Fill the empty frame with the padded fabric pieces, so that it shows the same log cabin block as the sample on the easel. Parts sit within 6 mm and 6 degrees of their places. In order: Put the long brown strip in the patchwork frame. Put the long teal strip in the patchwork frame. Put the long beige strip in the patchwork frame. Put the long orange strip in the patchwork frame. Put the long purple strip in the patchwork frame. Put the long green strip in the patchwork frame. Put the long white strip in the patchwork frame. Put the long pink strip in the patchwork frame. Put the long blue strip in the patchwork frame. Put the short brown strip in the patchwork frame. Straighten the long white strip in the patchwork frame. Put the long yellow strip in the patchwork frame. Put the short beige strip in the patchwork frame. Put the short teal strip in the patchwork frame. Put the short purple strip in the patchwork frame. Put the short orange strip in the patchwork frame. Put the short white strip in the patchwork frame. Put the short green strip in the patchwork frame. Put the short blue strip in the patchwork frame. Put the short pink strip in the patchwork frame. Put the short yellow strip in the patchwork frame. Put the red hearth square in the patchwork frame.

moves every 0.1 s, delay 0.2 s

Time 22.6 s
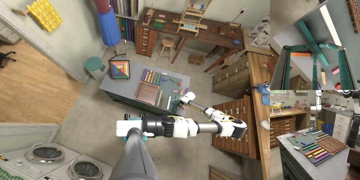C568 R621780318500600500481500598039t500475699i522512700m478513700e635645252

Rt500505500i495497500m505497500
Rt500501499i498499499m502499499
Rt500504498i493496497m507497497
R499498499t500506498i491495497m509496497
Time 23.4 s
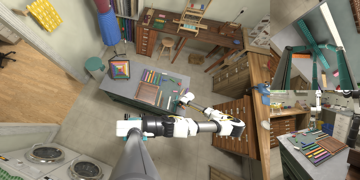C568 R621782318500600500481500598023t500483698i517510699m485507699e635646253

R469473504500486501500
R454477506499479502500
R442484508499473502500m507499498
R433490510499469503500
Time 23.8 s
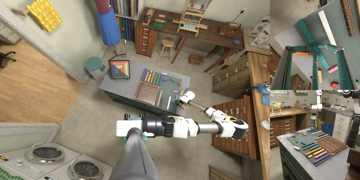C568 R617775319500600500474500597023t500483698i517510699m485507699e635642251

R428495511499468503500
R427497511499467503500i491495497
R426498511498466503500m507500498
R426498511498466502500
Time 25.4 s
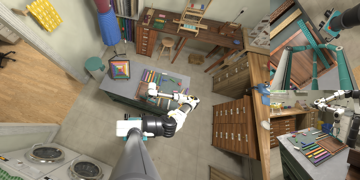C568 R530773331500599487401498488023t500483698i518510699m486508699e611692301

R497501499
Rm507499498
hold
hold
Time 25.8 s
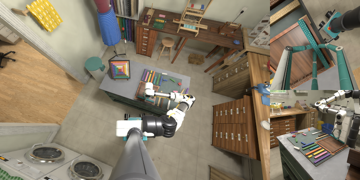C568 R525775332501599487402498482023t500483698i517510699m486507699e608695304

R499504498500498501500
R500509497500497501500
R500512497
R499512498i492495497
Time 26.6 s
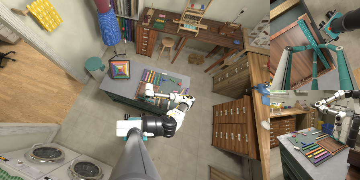C568 R525779332500599487402497479023t500483698i518510699m486507698e607697303

R499501496t500501500i498499500m501500500
Rt500499500i500501500m499501500
R499500498t500498500i501501500m499501500
Rt500498500i502501500m499502500
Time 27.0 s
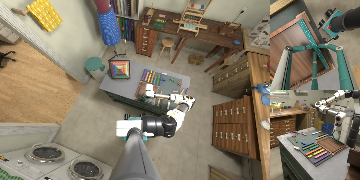C568 R524781331497599488402495479023t500483698i518509700m486507699e608697302

R499500498t500498500i502501500m498502500
Rt500496500i504502500m496503500
Rt500496500i504502500m497503500
Ri503502500
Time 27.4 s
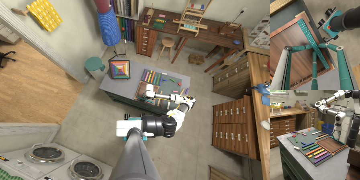C568 R524781331496599488402494479027t500480698i520510699m484507699e609697301

Rt500501500
Rt500501500i499500500
Rm499501500
hold
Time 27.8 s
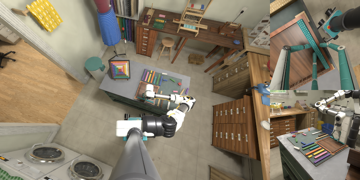C568 R524781331496599488402494479035t500476698i524513699m481510699e609697301

Rt500499500m499501500
Rt500498501m499501501
Rt500498501m499502501
hold
R499496499t500499500m499501500
R499490499
R502484500500501500500
R508481500501503500500
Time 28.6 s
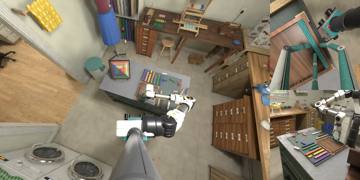C568 R524781331496599488402494479038t500475699i523512699m479512700e609697301

R520482501502507500500
R534485502503512499500
R548489503503516498500
R558493504504520498500
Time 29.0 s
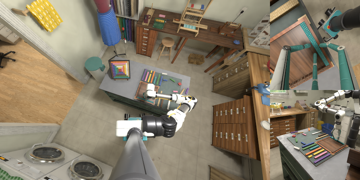C568 R527776331496599489402494482038t500475699i522512699m478513699e612694300

R563496504504522497500
R565498505504523497500
R563501505504522497500
R559503505504520497500
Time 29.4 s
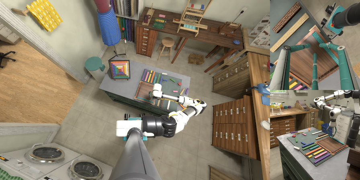C568 R544774333496600494400496502038t500475699i522512699m478513699e622685289

R548506503503517497500
R535508502502513497500
R521507501501508498500
R510504500501504499500
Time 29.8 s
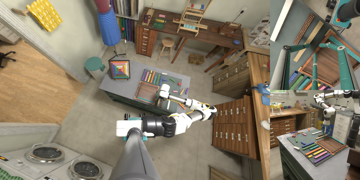C568 R564775335498600499403499525038t500475699i522512699m478513699e629675278

R503501500
hold
hold
R500507499
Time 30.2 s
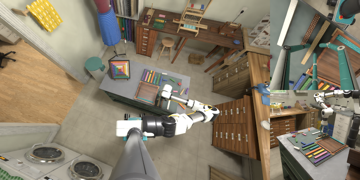C568 R569777336500600500405500532038t500475699i522512699m478513699e630673275

R500514499
R500517499
R499514499t500502500i497499500m502499500
R499508499t500504500i496498500m504497500
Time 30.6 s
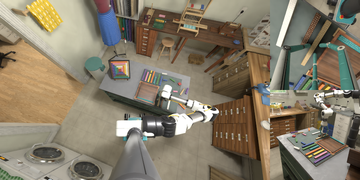C568 R570779336500600500405500532038t500475699i522512699m478513699e630674275

Rt500504500i496498500
Rt500504500i496498500m504498500
Rt500504500i496498500m504498500
R499499499t500501500i498499500m502499500
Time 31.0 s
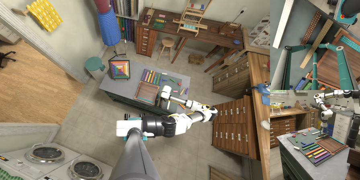C568 R570783336500600500405500532030t500479699i518510699m482510699e629676276

Rt500505498i494496497m506496497
Rt500506498i493495497m508495497
R499498499t500508498i493495498
R499492499
R498485500t500507498i495496498m504495498
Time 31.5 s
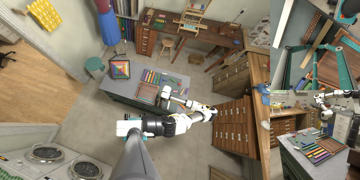C568 R570783336500600500405500532022t500480699i514509698m487509698e629676276

R492477506500500498500
R483473515500500496500e494503518
R468477529500500493500i499495499
R457484539500500490500
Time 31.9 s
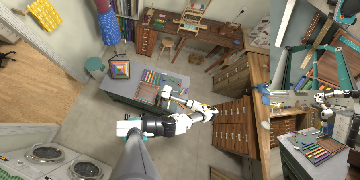C568 R569779337500600500405500532019t500481699i511509698m488509698e629675276

R458495537500500490500
R467503529500500492500
R480504516
R490503507501500498500
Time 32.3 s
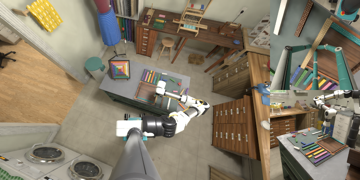C568 R559774347509600500406508532020t500480699i511508698m489509698e621684290

R497500502
hold
hold
Rm502494499
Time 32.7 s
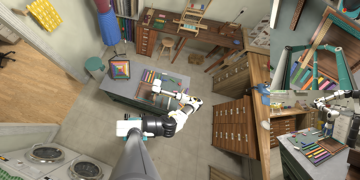C568 R555776351513599500406512532020t500480699i511508698m489509698e617689296

hold
hold
hold
hold
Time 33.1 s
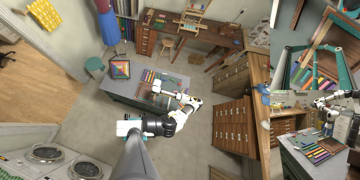C568 R555776351513599500406512532020t500480699i511508698m488509698e617689296

R500504499500502500500
R501509499
R501513498500502500500
R500512498
R499509496
R499505496
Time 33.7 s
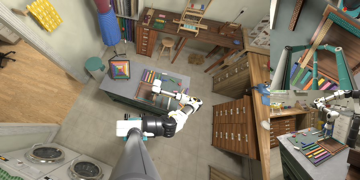C568 R555778351513599500407512534020t500480699i511508698m488509698e616690296

R501502496498500500500
R502501498496500501500t500506499i500496500m502495499
R502501499t500502500i500499500m501499500
Rt500499500i501500500m500501500
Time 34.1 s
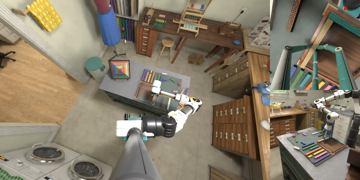C568 R555781350513599500407512534020t500480699i511508698m488509698e616691295

Ri501501500m499501500
Rt500498500i502501500m498500500
Rt500497500i503501500m497500500
Rt500496500i504501500m496501500
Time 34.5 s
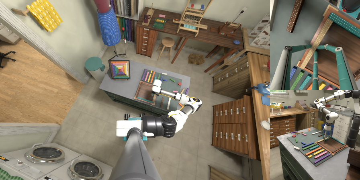C568 R556781350512599496407512534022t500479699i512510698m488510698e616690295

Rt500499500
hold
R499499499i503501500m497501500
Rt500499500i504501501m496501501
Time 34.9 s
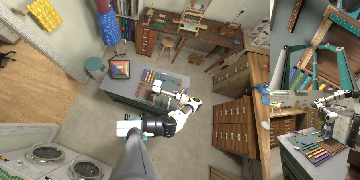C568 R556781350512599496407512534030t500475699i516511698m484511698e616690295

Ri504501501m496501501
Ri503501501
hold
Ri502500500m499500500
Ri501500500
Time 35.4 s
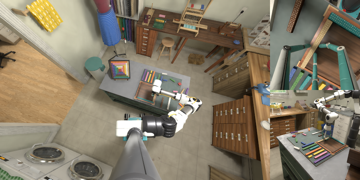C568 R556781350512599496407512534037t500475699i521513699m479512699e616690295

hold
R499495499
R499489499
R499484503
R499482510
R499483523500500501500
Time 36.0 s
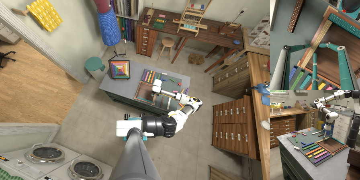C568 R556780350512599496407512534037t500475699i522512699m479512699e616690295

R498485539500500502500
R497489554501500503500e485497526
R496492566501500504500
R496495572501500504500
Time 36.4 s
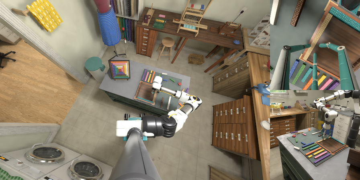C568 R556775359510599496407511534037t500475699i522512699m479512699e615689299

R497496575502499504500
R497498576502499504500
R497499576503499504500
R496501572
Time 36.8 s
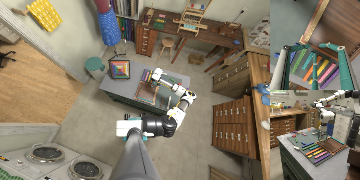C568 R555774382506600497406506534037t500475699i522512699m479512699e606689310

R497503566502500503500
R497505554502500502500
R498507539502500502500
R499506524
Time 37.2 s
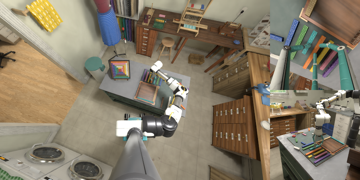C568 R554775406501600498406502533037t500475699i522512699m478512699e593689322

R499503512
hold
hold
hold
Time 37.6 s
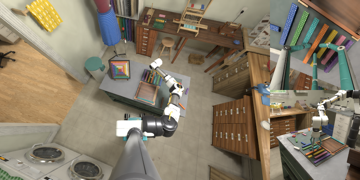C568 R553777414500600499406500533037t500475699i522512699m478512699e584689328

hold
R499507499501499500500
R499515499
R499517499
R499514499t500503500i498499500m502499500
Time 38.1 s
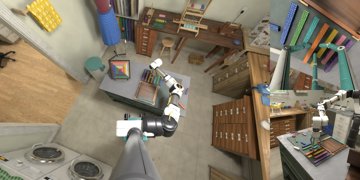C568 R553777414500600500406500533037t500475699i522512699m478512699e584690328

Rt500505500i496498500m504498500
Rt500505500
Rt500505500i496498500m504498500
Rt500504500i496498500m504498500
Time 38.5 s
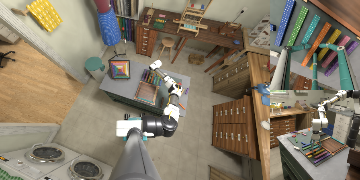C568 R553783414500600500405500532032t500478699i520511699m480511699e582692328

Rt500499500i496497500m499500500
Rt500504499i497497499m504497499
Rt500508497i493495497m508494497
R499498499i493495497
R499492499t500508498i493495498e502495502
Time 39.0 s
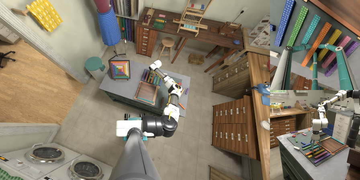C568 R553783414500600500405500532027t500480700i516510700m483510699e582692328

R498484498i495494498m503495499e505492502
R498476495500504500500i496494498
R496471492500510501500i497493498
R493473485500519502500
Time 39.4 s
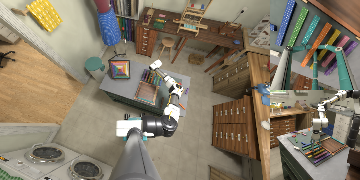C568 R553780414500600500405500532022t500481699i513510699m487510698e583691328

R491478479500528502500
R489485472501535503500
R487489469501541503500i495496498m505495498
R486494466501544504500
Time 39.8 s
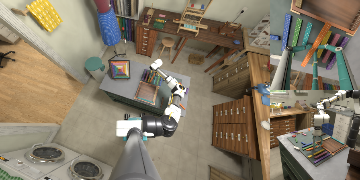C568 R551773410498600501415498553022t500481699i513509698m487509699e588689325

R485496466501545504500e521511476
R486498465502545504500e520511475
R485499465503545503500e518512475
R485500465503546503500
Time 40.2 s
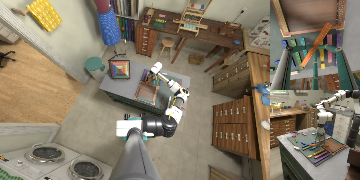C568 R547771400496600504450494586021t500481699i513510698m487509698e596693318

R485501465503545503500
R485503468503542502500i496494498
R487506471502538501500
R489509478502529501500
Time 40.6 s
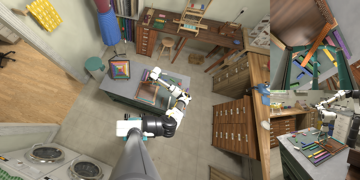C568 R542771389496599510498490599021t500481699i513510698m487509698e601697310

R492510484501520501500
R495507491501511500500
R497503495
R498501498500502500500
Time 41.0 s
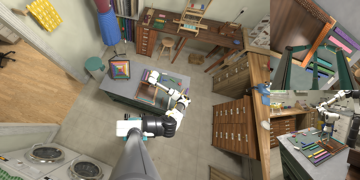C568 R539774383499599513530488595021t500481699i513510698m487509698e601703305

hold
R499499499
hold
R499502499
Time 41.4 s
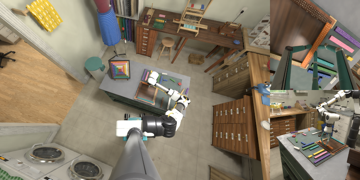C568 R539775382499599513532488594021t500481699i513510698m487509698e601704304

R499508500500500499500
R500510500
R501508500
R502505500500499498500
R501505500499499497500
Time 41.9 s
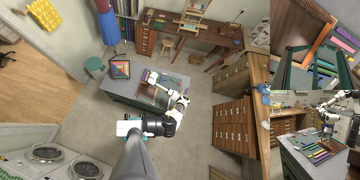C568 R539777382500599513532488594021t500481699i513510698m487509698e600705304

R499505501499500496500
R499504502499500496500
R499503502t500504499i498497499m502498499
Rt500499500i500500501m500499500
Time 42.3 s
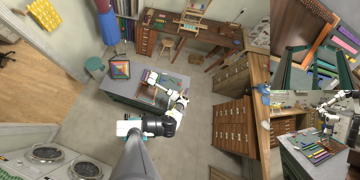C568 R540780383502599512531488594021t500481699i513510698m488509698e599705305

R499500500500500499500i501500500m499500500
Rt500499500i501501500m498501500
Rt500499500i502501500m498501500
R499499499t500498500i503501500m497501500
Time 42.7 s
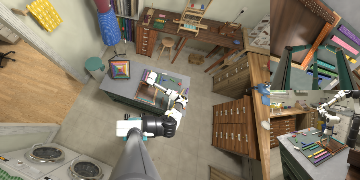C568 R540781383504599512531488594024t500479700i514510699m487510699e597706306

Rt500495499i505502500m494502500
Rt500496500i505502501m494502501
Rt500498500i504501501
hold
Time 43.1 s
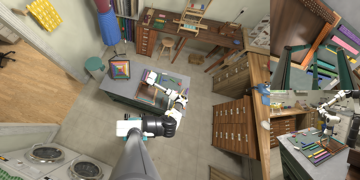C568 R540781383505599512531487594031t500476699i517512699m483511699e597706306

Rt500501500i503500500m499500500
Ri503500500m499500500
Ri503500500
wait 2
R499493499i502501501
R499487500
R497482505499498500500i500500501
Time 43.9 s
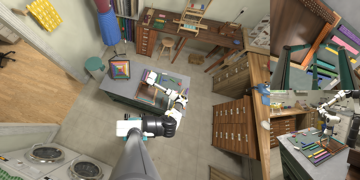C568 R540781383505599512531487594038t500475699i522512699m479513699e597706306

R495482512499495500500i499500500
R490484525498491501500
R486487537497487501500i499500499
R483491548496483501500e469485538
